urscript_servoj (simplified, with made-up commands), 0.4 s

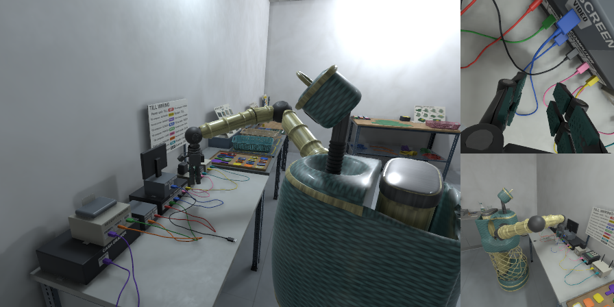R joints 122 34 61 103 -67 -76 8, 727 -97 957, 1 -1 -100, 79 -61 1, 43. Torso joints 520. Base. Camera -106 699 1474, 58 -76 -31, -79 -61 2
servoj([2.1299, 0.5895, 1.0704, 1.8051, -1.1643, -1.3258, 0.1362])
rq_move(157)
set_torso([0.520])
set_base([0.000, 0.000, 0.0000])

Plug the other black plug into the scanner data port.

servoj([2.1200, 0.6162, 1.1513, 1.9368, -1.1859, -1.3590, -0.2952])
set_base([0.000, 0.000, -0.0001])
